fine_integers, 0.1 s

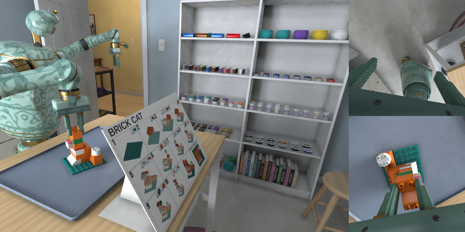R 367 -514 140, 1 -2 -100, -87 -49 0, 30. L 479 352 274, -1 0 -100, 23 -97 -1, 110. Base. Camera 567 -1284 462, 20 92 -34, 98 -20 2
36683,-51407,13962,27025,-15783,209,3046,47860,35220,27383,-31158,-3587,157,11000,0,0,0

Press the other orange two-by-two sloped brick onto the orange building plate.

36639,-51422,13913,27040,-15791,139,32,47854,35200,27444,-31153,-3586,155,11000,-1,-1,-3
